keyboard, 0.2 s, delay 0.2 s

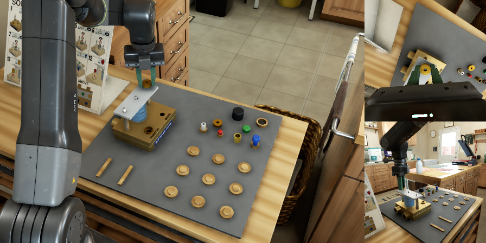R -111 702 873, 0 100 0, 99 0 11, 27. Base. Camera 1677, 0 71 71, 100 1 0

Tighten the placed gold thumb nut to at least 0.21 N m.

> z11
